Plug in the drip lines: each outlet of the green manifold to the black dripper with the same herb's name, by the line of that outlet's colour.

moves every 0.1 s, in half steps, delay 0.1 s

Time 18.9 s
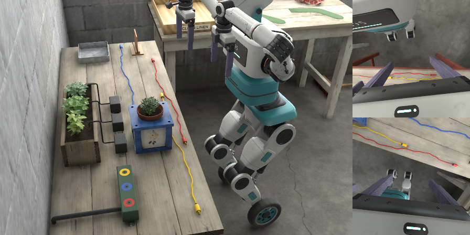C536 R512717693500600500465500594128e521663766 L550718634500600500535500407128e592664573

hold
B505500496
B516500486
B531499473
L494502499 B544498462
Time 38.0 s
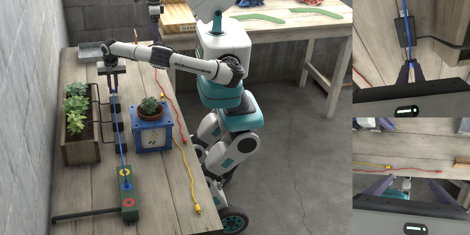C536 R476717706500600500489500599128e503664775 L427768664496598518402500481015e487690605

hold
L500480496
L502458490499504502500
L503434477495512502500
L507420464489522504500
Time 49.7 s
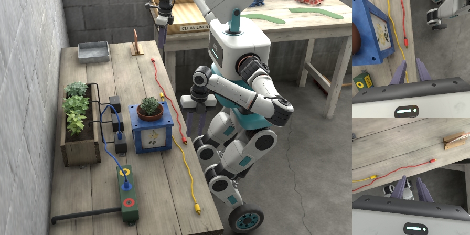C536 R484734721490599511529492595035e517670784 L520755566493600496597508522035e591710542

R477538553511558516500e491518511 L492508549477504499500
R480540552511558516500e487522510 L489508545477504499500
R480544552511556516500e491514505 L487510540477504497500
R479544554510556517500e493510501 L486512538479504498500
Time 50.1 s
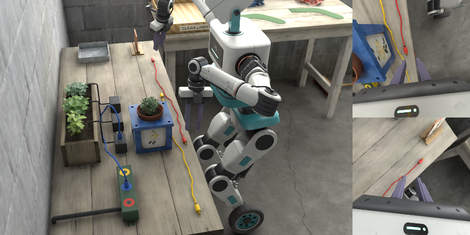C536 R479743733486596524568491573035e516674786 L518757577494597477598510517035e578700543

R479548554510556517500e487522505 L482514531481504498500
R479554554509552515500e479536508 L480518526481504498500
R480558550508544512500 L479520517486504498500
R485554544505534509500e486536512 L483520508489504500500
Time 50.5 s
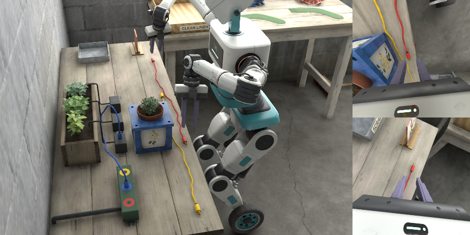C536 R474754745488592537592497538035e513679787 L515760584495592462599511513035e561691549

R491542531502518505500e492538514 L489518500
R494528519501506503500e497528512 L493512497
R498514510 L495506496500500500500
hold
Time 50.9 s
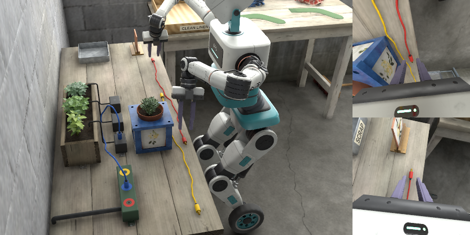C536 R472763752491591541598500522035e511686790 L512763585495590457599511511035e555690551

R500500500
hold
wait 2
R497514503 L500512496
R495528507e492520503 L498526488e502508496
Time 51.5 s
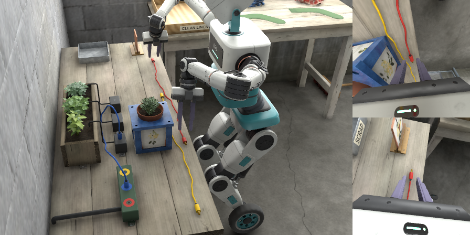C536 R471764753491591541598500522035e511687790 L512764584495590457599511511035e555690551

R494536513500502500500e493534510 L498538484e505512493
R494538515e497532512 L499540482
R496532514e499524508 L498532484
R499522508e499516506 L498520488
